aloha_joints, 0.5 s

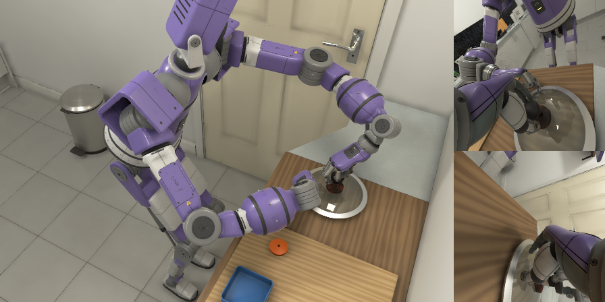R joints 72 24 -58 87 -89 65 71, 481 59 32, 40 46 -80, -75 66 0, 27, tips 12 18 124, 14 76 125, 6 43 73, -10 40 65. L joints 108 24 -93 53 124 -91 -108, 534 116 86, 0 -1 -100, 70 72 -1, 48, tips 15 -15 124, 23 -78 125, 7 -79 126, -10 -41 66. Torso joints 431. Base. Camera 637 -804 1098, -33 61 -72, 88 47 0
[1.877, 0.427, -1.627, 0.925, 2.166, -1.586, -1.891, 0.50, 0.015, -0.015, 0.124, 0.023, -0.078, 0.125, 0.007, -0.079, 0.126, -0.010, -0.041, 0.066, 1.255, 0.412, -1.013, 1.525, -1.559, 1.140, 1.245, 0.28, 0.012, 0.018, 0.124, 0.014, 0.076, 0.125, 0.006, 0.043, 0.073, -0.010, 0.040, 0.065, 0.431, 0.000, 0.000, 0.000]

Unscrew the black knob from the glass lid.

[1.881, 0.411, -1.632, 0.901, 2.156, -1.602, -1.907, 0.43, 0.015, -0.020, 0.124, 0.023, -0.073, 0.125, 0.007, -0.073, 0.126, -0.010, -0.041, 0.066, 1.253, 0.399, -1.025, 1.497, -1.575, 1.136, 1.238, 0.27, 0.015, 0.018, 0.125, 0.015, 0.075, 0.126, 0.006, 0.043, 0.073, -0.010, 0.040, 0.064, 0.431, 0.000, 0.000, 0.000]
